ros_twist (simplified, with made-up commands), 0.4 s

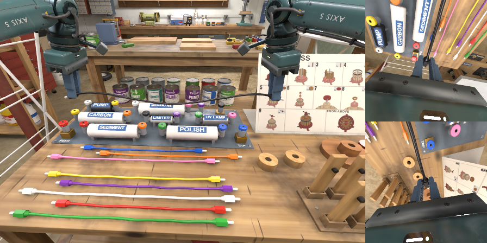R 572 -240 203, 0 -17 -99, 100 0 0, 16. L 571 335 201, -1 17 -99, -100 -2 1, 16. Base. Head 2 33. Camera 118 3 403, 84 3 -55, 3 -100 0

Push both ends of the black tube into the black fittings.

right_twist: {linear: {x: 0.013, y: 0.028, z: -0.009}, angular: {x: 0.57, y: -0.13, z: -0.17}}
right_gripper: {position: 0.000}
left_twist: {linear: {x: 0.004, y: -0.032, z: -0.009}, angular: {x: -0.58, y: -0.11, z: 0.14}}
left_gripper: {position: 0.000}
cmd_vel: {linear: {x: 0.000, y: 0.000}, angular: {z: 0.000}}
head: {pan: 0.00, tilt: 0.00}
